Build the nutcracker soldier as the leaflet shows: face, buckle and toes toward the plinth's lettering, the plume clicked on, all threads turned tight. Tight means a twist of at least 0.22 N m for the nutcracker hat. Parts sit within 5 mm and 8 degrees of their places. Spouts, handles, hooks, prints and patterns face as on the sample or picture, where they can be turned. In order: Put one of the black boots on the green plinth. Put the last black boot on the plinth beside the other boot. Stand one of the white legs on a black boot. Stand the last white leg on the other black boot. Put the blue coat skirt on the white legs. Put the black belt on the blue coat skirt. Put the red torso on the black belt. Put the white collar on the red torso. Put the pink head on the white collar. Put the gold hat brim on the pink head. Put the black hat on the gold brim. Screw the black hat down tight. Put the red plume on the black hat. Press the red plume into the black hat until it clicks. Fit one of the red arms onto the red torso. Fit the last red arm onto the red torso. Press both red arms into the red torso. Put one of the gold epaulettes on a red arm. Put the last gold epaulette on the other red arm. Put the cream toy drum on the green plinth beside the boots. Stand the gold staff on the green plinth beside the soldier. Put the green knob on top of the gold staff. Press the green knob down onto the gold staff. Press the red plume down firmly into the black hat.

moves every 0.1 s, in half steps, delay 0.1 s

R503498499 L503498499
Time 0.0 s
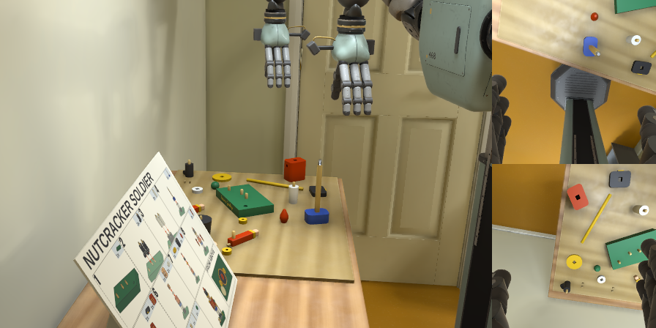C519 R518576650500600500515500401126t500425645i523574647m500574647r477574647e567486704 L555574565501600500483500599126t500576645i523426647m500426647r477426647e592474504

B502504499
B506515496
B511529492
B516542488
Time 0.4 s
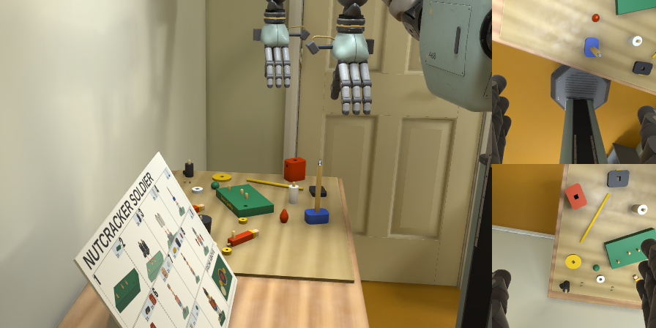C519 R518576648500600499515499401126t500425645i523574647m500574647r477574647e567486701 L554573563501600499484501599126t500576645i523426647m500426647r477426647e590474501

B519550486
B521554485
B521553485
B519547487
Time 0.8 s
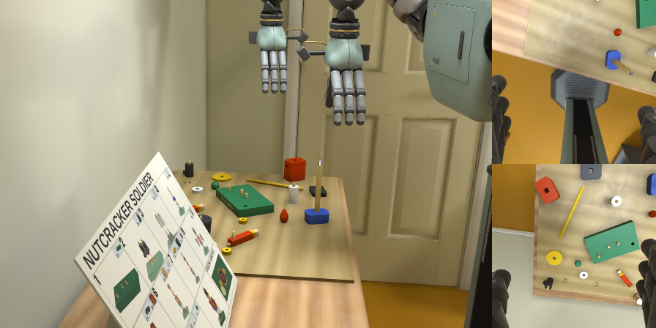C519 R514576628501600500511500401126t500425645i523574647m500574647r477574647e566486683 L547574541501600500488500599126t500576645i523426647m500426647r477426647e582474482

B514536490
B510525493
B504511496
hold
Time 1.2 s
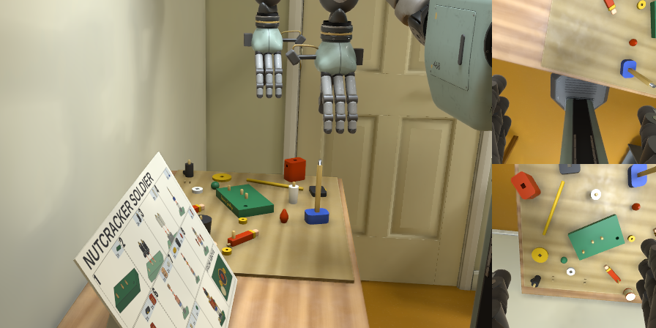C519 R512576617501600501508500400126t500425645i523574647m500574647r477574647e565486669 L542574529501600500491500600126t500576645i523426647m500426647r477426647e574474467

hold
hold
hold
hold
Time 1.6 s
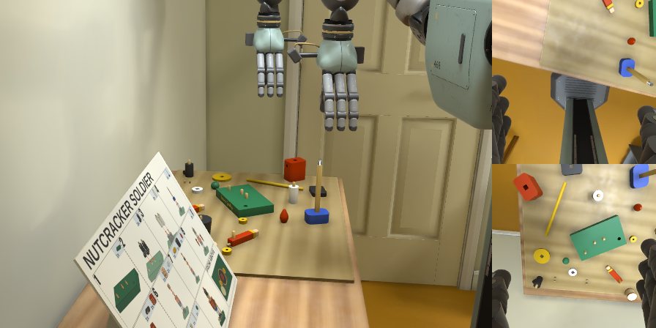C519 R512576619500600500507500400126t500425645i523574647m500574647r477574647e565486668 L542573531501600499491501600126t500576645i523426647m500426647r477426647e574474467

hold
hold
hold
hold
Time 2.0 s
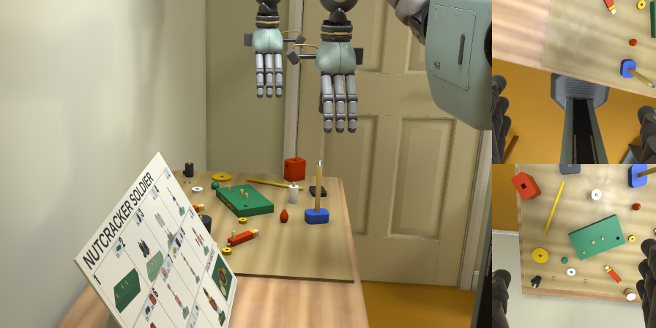C519 R512576618501600500508500400126t500425645i523574647m500574647r477574647e565486668 L542574530501600500491500600126t500576645i523426647m500426647r477426647e574474467

hold
hold
R501496503
R501494509
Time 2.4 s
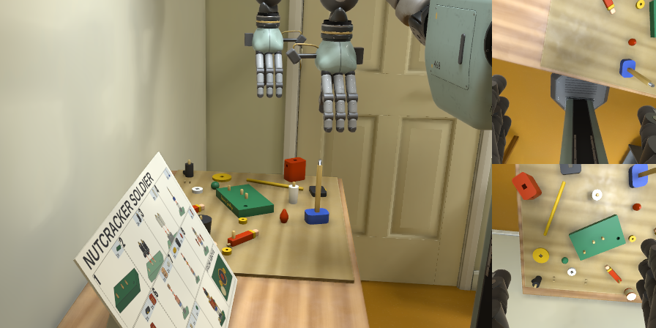C519 R512576618501600500508500400126t500425645i523574647m500574647r477574647e565486668 L542574530501600500491500600126t500576645i523426647m500426647r477426647e574474467

R500492515501502503500
R500488522
R498486527501502503500e515490506
R498484532500502504500e519488506
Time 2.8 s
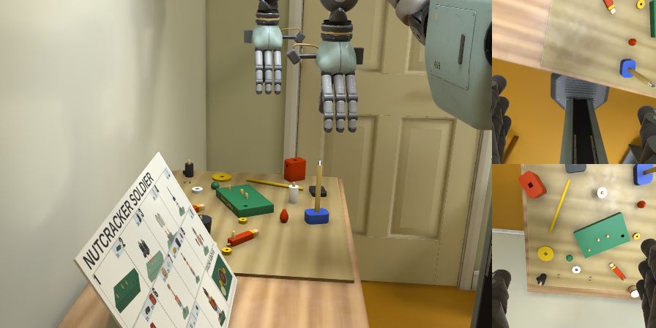C519 R511574622499600500507500400126t500425645i523574647m500574647r477574647e567486670 L542574530501600500491500600126t500576645i523426647m500426647r477426647e574474467

R498482536500504504500e524488510
R501480541500504504500e523492512
R500478548502504505500e526492515
R501478550502504505500e530492516
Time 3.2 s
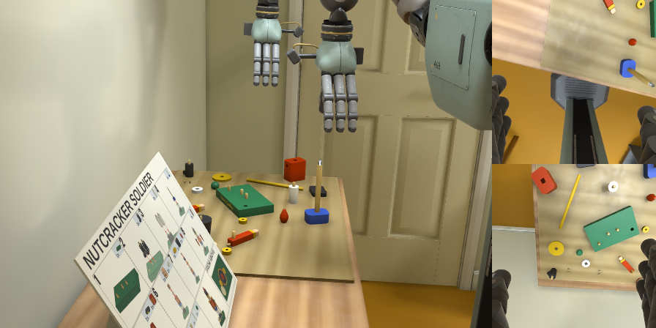C519 R510571631496600501504501400126t500425645i523574647m500574647r477574647e573484673 L542574530501600500491500600126t500576645i523426647m500426647r477426647e574474467

R504476553500504506500e534492518
R505476558500504506500e539494520
R508476561500504506500e539496520
R511478563498506506500e543500522
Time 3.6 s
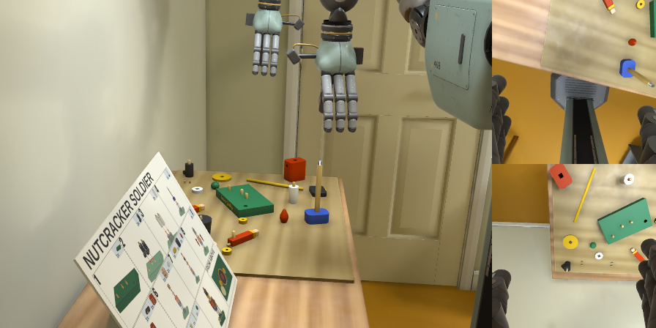C519 R511566644492600501501501400126t500425645i523574647m500574647r477574647e581482678 L542574530501600500491500600126t500576645i523426647m500426647r477426647e574474467

R514478562496504505500e543502522
R518482563496504505500e544504524
R520484562495504507500e546508525
R523488561495504507500e548512526
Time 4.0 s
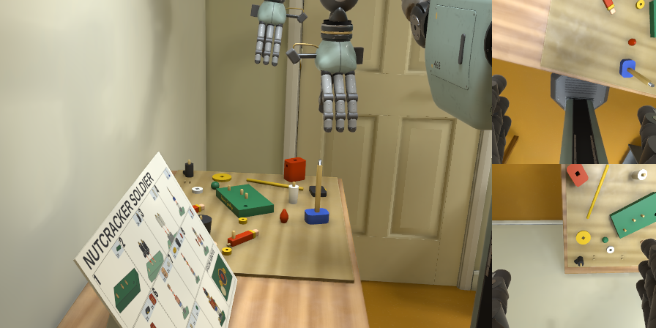C519 R514562659487599497498496400126t500425645i523574647m500574647r477574647e594484685 L542574530501600500491500600126t500576645i523426647m500426647r477426647e574474467

R524492559493502506500e546518525
R526496554491500505500e546522525
R527502550491500505500e544526524
R528508544491498507500e542530525
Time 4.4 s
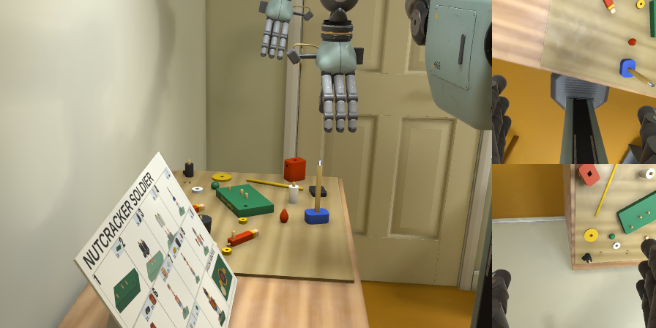C519 R518561671483598491497490401126t500425645i523574647m500574647r477574647e603488690 L542574530501600500491500600126t500576645i523426647m500426647r477426647e574474467

R526512538489496506500e539536526
R525518534487494506500e535540525
R522522526486494507500e532544523
R519526516486492507500e528548522
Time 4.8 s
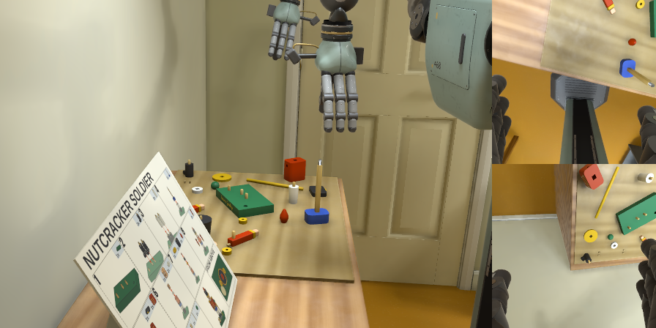C519 R523565679479596481501481402126t500425645i523574647m500574647r477574647e612496696 L542574530501600500491500600126t500576645i523426647m500426647r477426647e574474467

R516530509486488507500e520552521
R513532501486486507500e512550518
R507532492486486507500e508550516
R504534484485484509500e500556515
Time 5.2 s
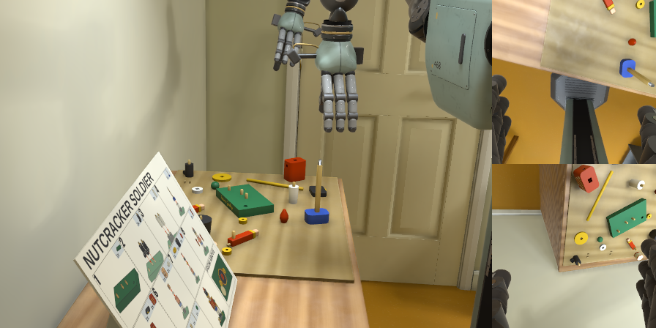C519 R525572681476592468511470405126t500425645i523574647m500574647r477574647e618507700 L542574530501600500491500600126t500576645i523426647m500426647r477426647e574474467

R498532478487480510500e494558515
R494530472487478510500e487554512
R490530466487478510500e481554510
R488526461489476511500e477552508
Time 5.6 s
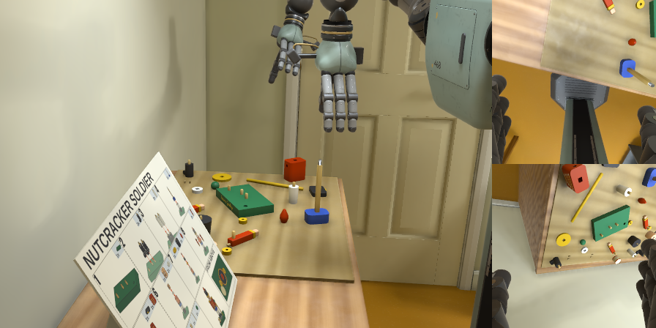C519 R524580674475585453530461413126t500425645i523574647m500574647r477574647e617521704 L542574530501600500491500600126t500576645i523426647m500426647r477426647e574474467

R486522455491474511500e471542503
R483518452493474512500e465538501
R481514451493474512500e463534500
R480510449495472513500e457528500
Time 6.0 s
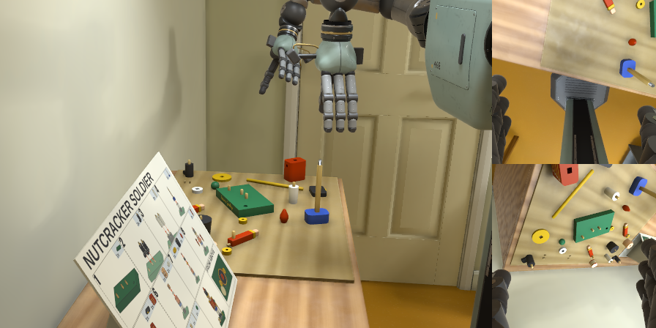C519 R520584666478580445547459422126t500425645i523574647m500574647r477574647e612528705 L542574530501600500491500600126t500576645i523426647m500426647r477426647e574474467

R483510450497472512500
R481502451499472513500
R482500454499472513500
R483496457499474513500e458506492 Le497502503
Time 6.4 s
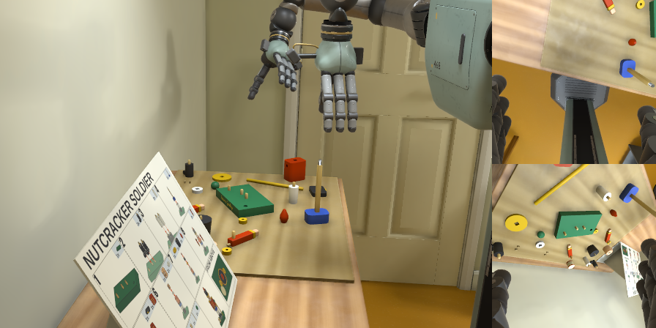C519 R516586655483577439567463435126t500425645i523574647m500574647r477574647e604533704 L542574530501600500491500600126t500576645i523426647m500426647r477426647e574474467

R483494457501474513500e461500491
R482490458505472515500e460492488
R485492462506474513500e461488491
R487488469506476513500e464488488
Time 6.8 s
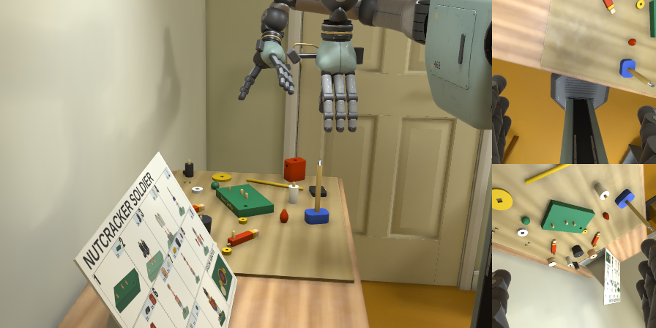C519 R511585646489577437583472451126t500425645i523574647m500574647r477574647e594532702 L542574530501600500491500600126t500576645i523426647m500426647r477426647e574474467

R489488474506478511500e468482489
R489486478506480511500e470478488
R489484480508480512500e470478488
R492486484509482510500e474478490
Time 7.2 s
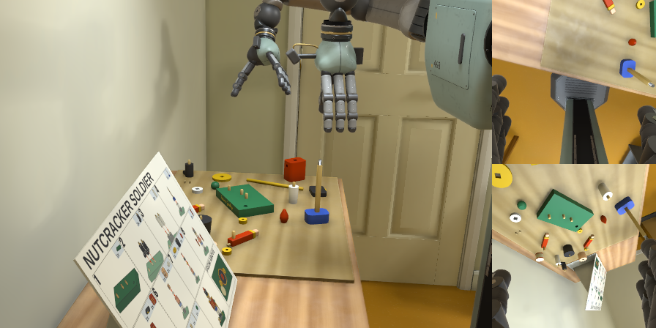C519 R509583642492579439591481463126t500425645i523574647m500574647r477574647e589529700 L542574530501600500491500600126t500576645i523426647m500426647r477426647e574474467

R493484486509482510500e475476488
R493484491507484509500e480476490
R494484493508486507500e482476491
R495486496508488507500e485476490
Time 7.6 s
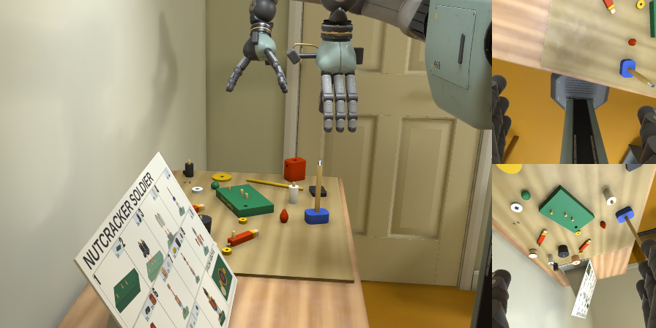C519 R506580639494582443596490475126t500425645i523574647m500574647r477574647e584523697 L542574530501600500491500600126t500576645i523426647m500426647r477426647e574474467

R495484496508488507500e485476490
R496486499508490507500e489478491
R498488499507492505500e490478492
R498488499507492505500
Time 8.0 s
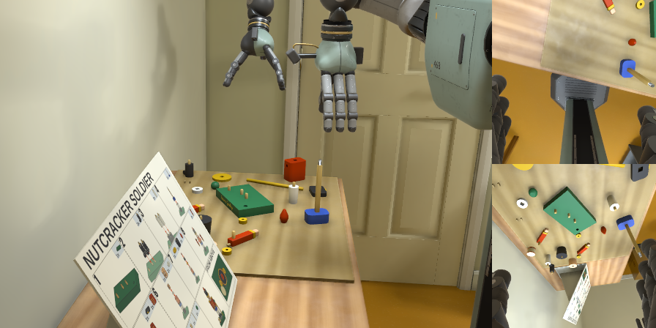C519 R505578639494584447598496482126t500425645i523574647m500574647r477574647e582519696 L542574530501600500491500600126t500576645i523426647m500426647r477426647e574474467

R498488499505494504500
R500490500505494504500
R500492500503496503500e496484494
R502494501503498503500e498486495
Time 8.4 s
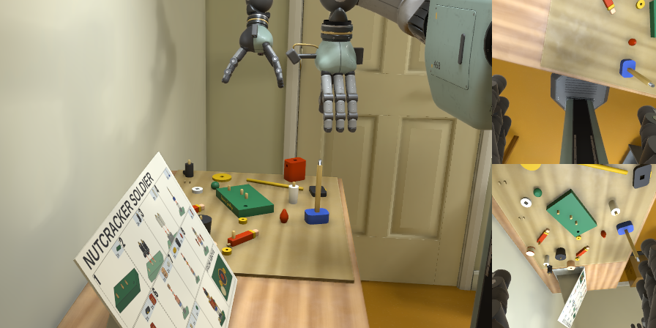C519 R504576640494586450599499487126t500425645i523574647m500574647r477574647e581517695 L542574530501600500491500600126t500576645i523426647m500426647r477426647e574474467

R503494499
R503496499
hold
R503498499500498500500
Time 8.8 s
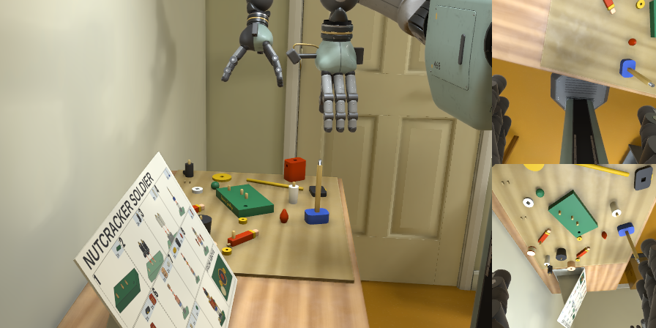C519 R504575640493587450599500487126t500425645i523574647m500574647r477574647e582515695 L542574530501600500491500600126t500576645i523426647m500426647r477426647e574474467

hold
hold
Ri500502499r500502499
Ri500510496r500510496
Ri500517491r500517491
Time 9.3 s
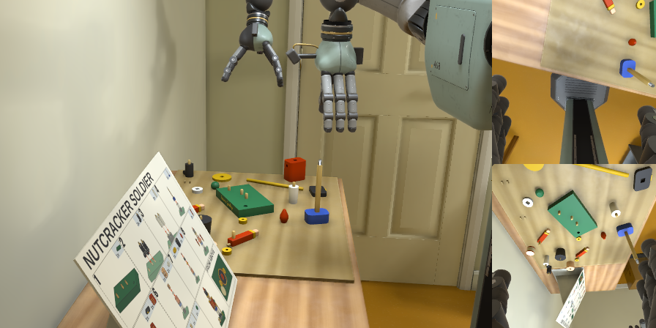C519 R504575640494586450599500488126t500425645i523574646m500574647r477574646e581515695 L542574530501600500491500600126t500576645i523426647m500426647r477426647e574474467

Ri500516491r500516491
Ri500521486r500521486
hold
hold
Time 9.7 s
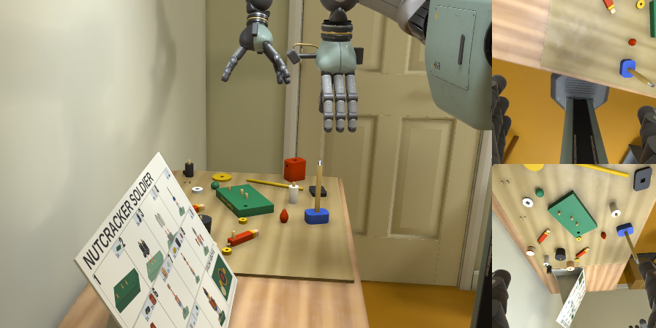C519 R504575640494586450599500488126t500424645i523596635m500574647r477596635e581515695 L542574530501600500491500600126t500576645i523426647m500426647r477426647e574474467

hold
hold
R499502497501502498500i500501499 L499500493502494501500
R494508498503504499500t500502500m500499500 L494500489502486501500t500498500i500502500m500502500r500502500
R487518501505508498500t500505500m500495500 L487502484504474500500t500495500i500505500m500505500r500505500
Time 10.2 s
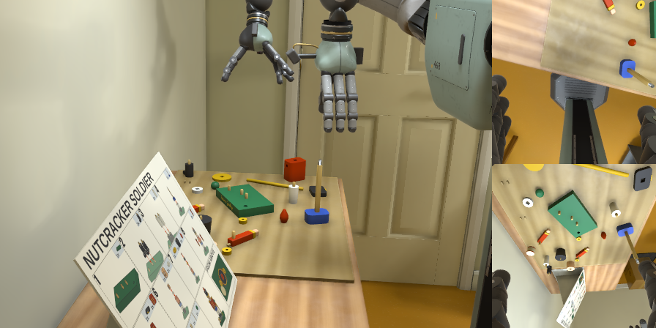C519 R504576640494587450599499487126t500424645i523602630m500574647r477602630e581515694 L542574530501600500490500599126t500576645i523426647m500426647r477426647e574475466

R480526503506512496500t500509500m500492500 L482502480506464500500t500491500i500508500m500508500r500508500
R473538504507518494500t500510500m500490500 L476504473506454500500t500490500i500510500m500510500r500510500
R465544505507520494500t500511500m500489500 L472504467507446499500t500490500i500511500m500511500r500511500
R465546507509522493500t500509500m500489500 L472504467509444499500t500492500i500511500m500511500r500511500e502520468
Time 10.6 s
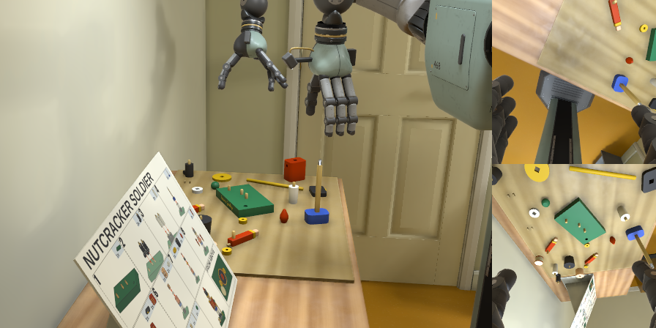C519 R498583642492589455597496476113t500434645i523601631m500564647r477602630e576515692 L537575525500600504460496591113t500566645i523436647m500436647r477436647e574479459

R463548507509522493500t500507500m500489500 L471504469509444499500t500493500i500511500m500511500r500511500e504518469
R463548507509522495500t500506499m500489499 L471502469510446497500t500494500i500511500m500511500r500511500e503522471
R464550509509524495500t500506499m500489499 L472504467508448497500t500494500i500511500m500511500r500511500e502524473
R462550508509524495500t500507500m500489500 L473504470509448495500t500493500i500511500m500511500r500511500e502524475
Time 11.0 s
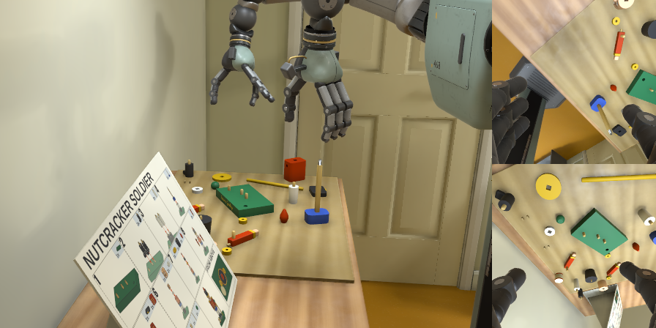C519 R490593643491592462593494463094t500441646i523601631m500553647r477602630e570516688 L531576520499599510429492570094t500559646i523447647m500447647r477447647e575483453

R463548507508522497500t500508500m500489500 L473504470510446496500t500492499i500511500m500511500r500511500e502524475
R463548507508522497500t500508500m500489500 L471504469511444494500t500491499i500512500m500512500r500512500
R463548507508524497500t500509500m500488500 L470504466509446493500t500490500i500512500m500512500r500512500
R461548506510524497500t500509500m500488500 L472504467509446493500t500490500i500505500m500505500r500505500
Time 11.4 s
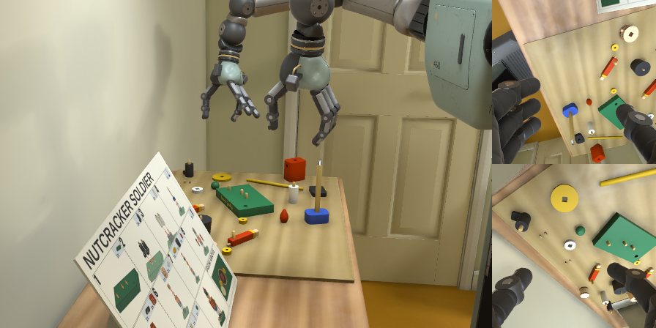C519 R481606646488595470583493445071t500450645i523601631m500538646r477602630e560519682 L524577513498598517405493531071t500551645i523462647m500462647r477462647e576489446

R462550508510524497500t500509500m500488500 L471504469509446493500t500490500i500505500m500505500r500505500
R462550508507524499500t500509500m500489500 L476502473507454492500t500490500i500504500m500504500r500504500
R463548507507524499500t500509500m500495500 L480502479507462492500t500490500
R465546507509522499500t500510500m500495500 L488502487506474496500t500497499
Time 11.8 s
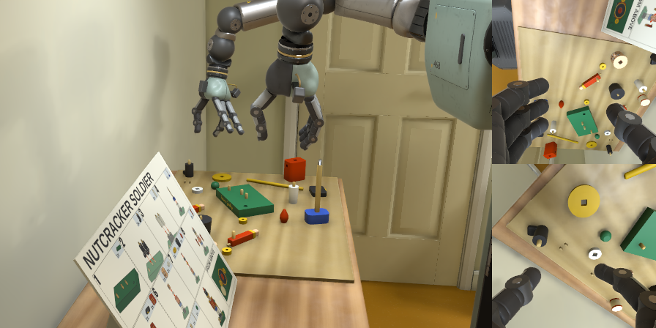C519 R473616648486596477573494432051t500458645i523601631m500527647r477602630e554523677 L518578507496598522400497497057t500541645i523467647m500467647r477467647e576493442

R465546507509522499500t500511500 L493500491503484497500t500488498i500507499m500507499r500507499
R469540507506520500500t500512500 L500498496501492498500t500498500i500500499m500500499r500500499
R472536506504518501500t500503499m500496499 L501498498500498500500i500500499m500500499r500500499
R479530504504516501500t500511497i500499500m500482494r500499501 L503498499t500499500i500497500m500497500r500497500
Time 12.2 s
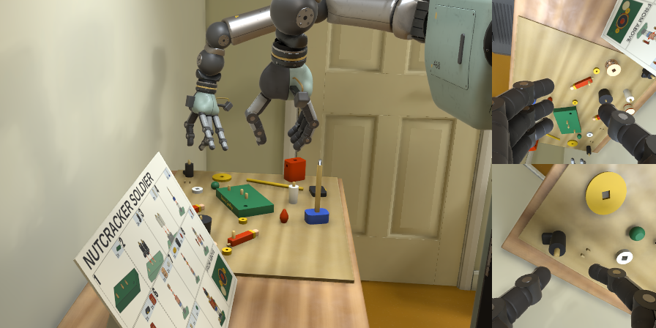C519 R465626649484598485561498421036t500469645i523601631m500522646r477602630e547529669 L516578505496597524402500483043t500533644i523472646m500472646r477472646e577495441

R486522503504512501500t500503499i500502498m500501500r500501499 Lt500499500
R491512501502508501500t500504500i500502498m500504501
R496506500502504501500t500502501i500503498
Ri500504496r500502498
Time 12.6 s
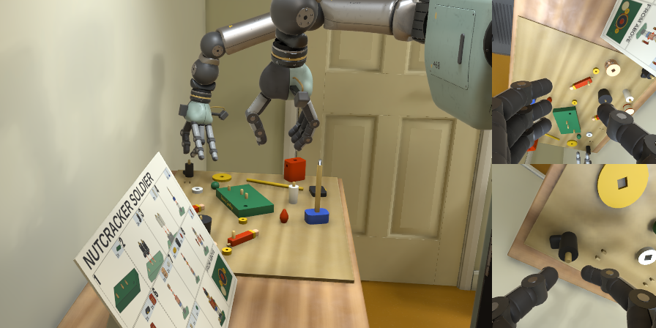C519 R460632651483598488553499416025t500475644i523599632m500517645r477601630e544533664 L515578505496597524401500483046t500533645i523470646m500470646r477470646e577495441

Ri500503497
hold
hold
hold
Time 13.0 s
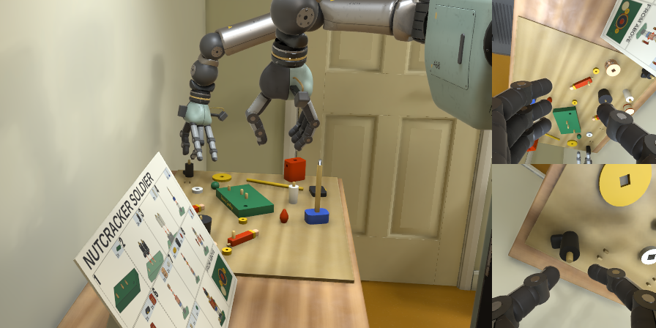C519 R460632651482598489553500415028t500476645i523603629m500522646r477601631e543533664 L516578505496597524401500483045t500533645i523470646m500470646r477470646e577495441

hold
R505496498 L504498500
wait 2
R503496499
hold
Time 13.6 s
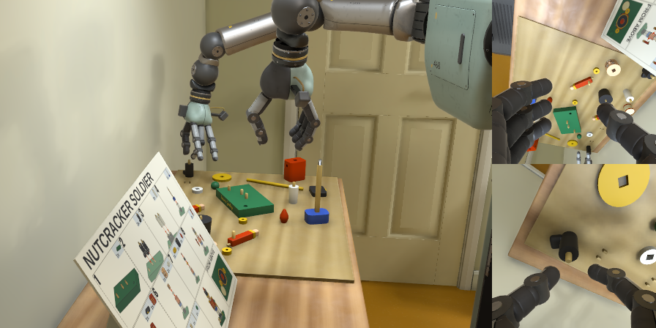C519 R460632650482598489553500415028t500476645i523603629m500522646r477601631e544533664 L516578505496597524401500483045t500533645i523470646m500470646r477470646e577495441

R502498501
R502506505
R501512507t500501500m500499500r500502498
R502518505t500505500m500496500
R501520503
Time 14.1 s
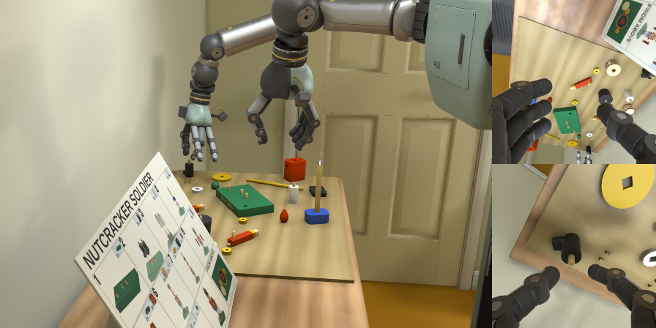C519 R460633651482598489553500415028t500476645i523603629m500522646r477601631e543534663 L516578505496597524401500483045t500533645i523470646m500470646r477470646e577495441

R502514501m500496500r500502498
R503506499t500501500m500498500
R503502499t500504499i500497502m500493498r500501499
R503502499t500502500i500500501m500498500r500502498
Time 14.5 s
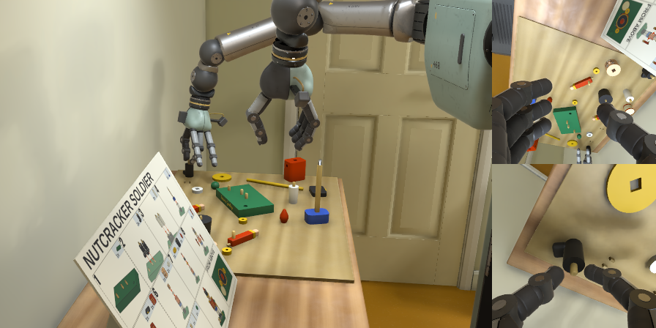C519 R460637652483598489553500415019t500481645i523603629m500518646r477600631e543536663 L516578505496597524401500483045t500533645i523470646m500470646r477470646e577495441

Rt500504500m500496500
R504500500t500504500i500502499m500498501
Rm500497501
Rt500504500m500496500
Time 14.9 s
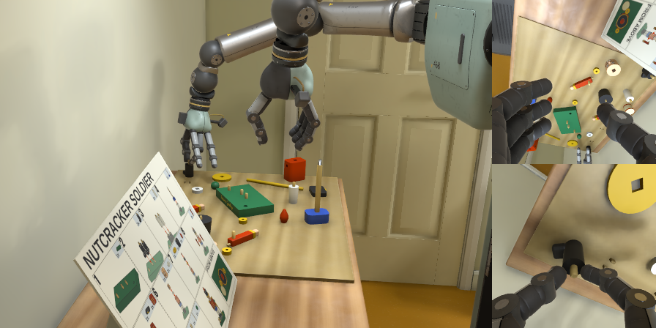C519 R460638652482598489553500415012t500484645i523602629m500514646r477600632e543537662 L516578505496597524401500483045t500533645i523470646m500470646r477470646e577495441

Rt500504500m500495500
Rt500501501m500498500
Rt500502499i500499501m500494498
Rt500506497i500496503m500488494r500499500
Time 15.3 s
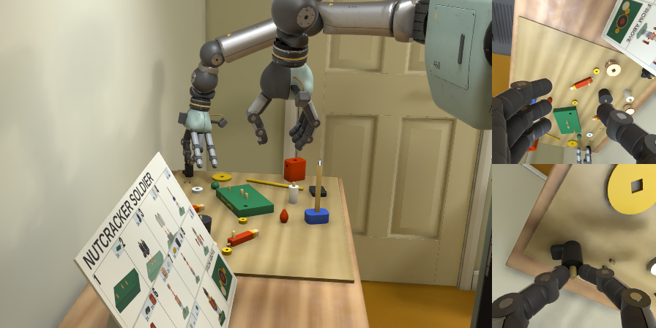C519 R460637652482598489553500415008t500486645i523603629m500512647r477600632e543537663 L516578505496597524401500483045t500533645i523470646m500470646r477470646e577495441

R503496499t500509495i500493506m500483492r500496503
R505492498500498500500i500493505r500494505
R509484495i500494505r500495504
R519476486502490501500i500494505r500497502
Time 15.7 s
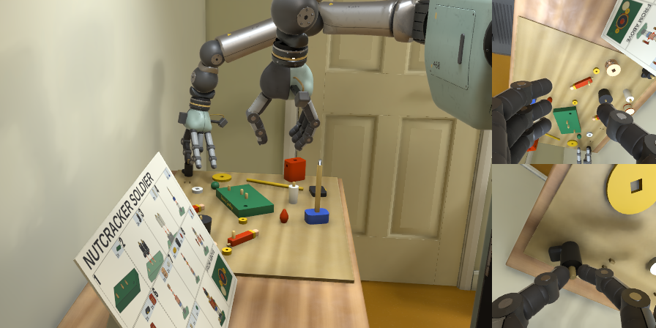C519 R460637652483598489554500416007t500487644i523597634m500511647r477593637e543536663 L516578505496597524401500483045t500533645i523470646m500470646r477470646e577495441

R528468473503480499500i500493504r500497502e505470509
R541466458503466497500
R548468444503454497500r500497502
R554474436503446497500
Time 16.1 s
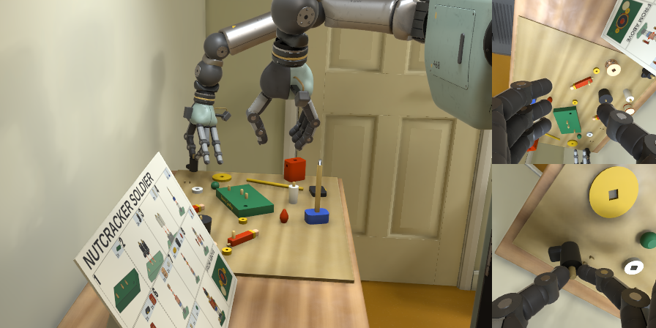C519 R465631646485598488565501424007t500487644i523588641m500511647r477590639e545530666 L516578505496597524401500483045t500533645i523470646m500470646r477470646e577495441

R554478431503442497500
R553482433503442497500
R553484433501440496500
R554484431499440497500e494492489
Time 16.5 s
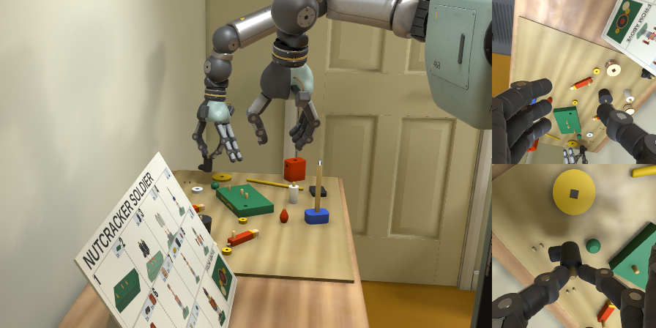C519 R476627632492599486591501458007t500487644i523584643m500511647r477587641e547524667 L516578505496597524401500483045t500533645i523470646m500470646r477470646e577495441

R554484429498440499500
R554484431496438499500 L503498499
R553486433496440499500
R549496438496446499500
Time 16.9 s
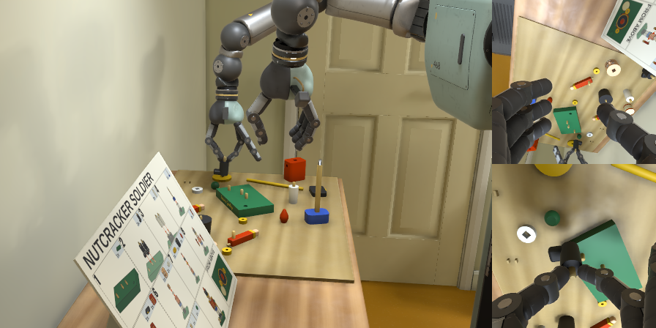C519 R488624617501599483600500503007t500487644i523584643m500511647r477587641e546521666 L516578505496597524401500483045t500533645i523470646m500470646r477470646e577495441

R541504447494456500500
R529510460494468500500
R521514474498480499500
R512514486498490499500
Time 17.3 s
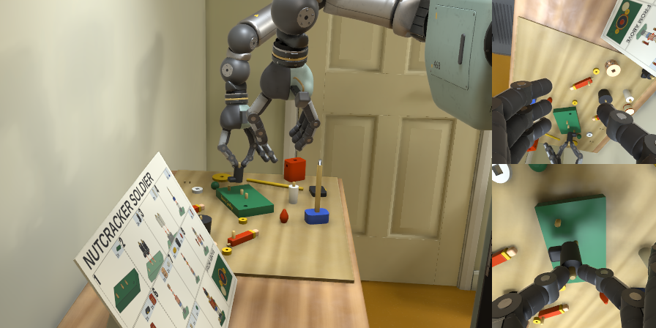C519 R496624605507598481593500536007t500487644i523584643m500511647r477587641e544520662 L516578505496597524401500483045t500533645i523470646m500470646r477470646e577495441

R507510494498496499500
R503504499
hold
hold
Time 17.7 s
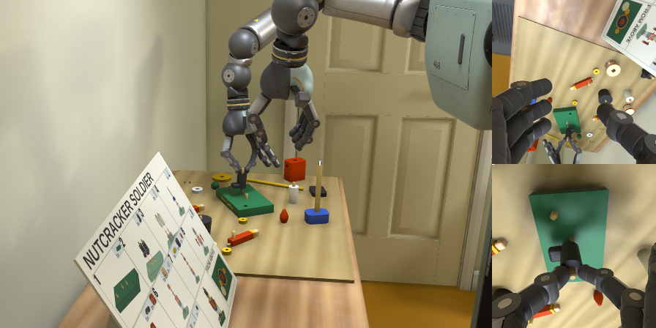C519 R498627603509598481591500541007t500487644i523584643m500511647r477587641e543521661 L516578505496597524401500483045t500533645i523470646m500470646r477470646e577495441

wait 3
R502500501
hold
R502498501
hold
hold
R502498501503502499500t500512495m500480490
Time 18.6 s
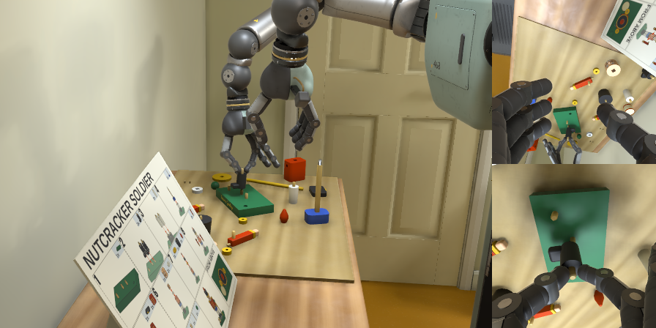C519 R498627603509598481591500541007t500487644i523584643m500511647r477587641e543521661 L516578505496597524401500483045t500533645i523470646m500470646r477470646e577495441

R501500503503504497500t500513495m500479489
R501500503502506494500m500478489
R502500501503508493500
R502500501504506495500
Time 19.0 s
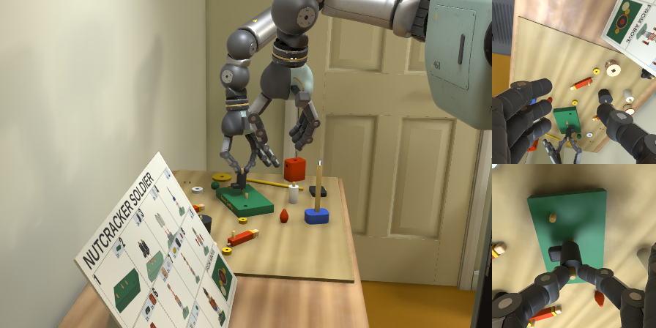C519 R498627604511598482593496537007t500487644i523584643m500511647r477587641e542522659 L516578505496597524401500483045t500533645i523470646m500470646r477470646e577495441

R502502501503504497500
R503508503
R504514501501502498500
R502516501
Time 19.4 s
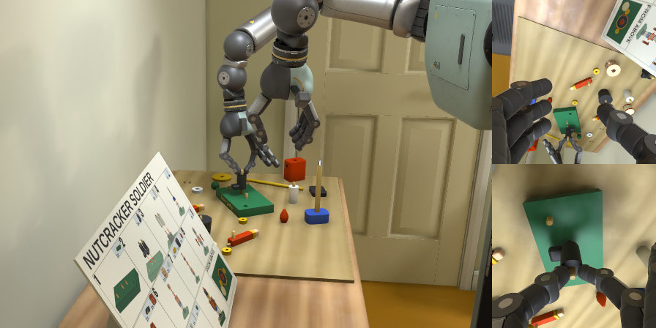C519 R498628604513598484594494535007t500487644i523584643m500511647r477587641e541522658 L516578505496597524401500483045t500533645i523470646m500470646r477470646e577495441

R503516499
R503520499
R502522501
R504522501
